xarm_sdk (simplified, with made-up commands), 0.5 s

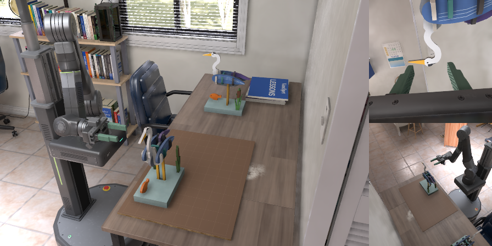R 381 -279 300, 100 2 0, -2 100 5, 60. Base. Camera 946 -1159 952, -28 81 -52, 95 32 -3
arm.set_servo_cartesian([380.5, -278.5, 300.1, 86.8, 87.1, 88.0])
arm.set_gripper_position(466)
base.move(0.0, 0.0, 0.0)

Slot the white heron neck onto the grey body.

finish()
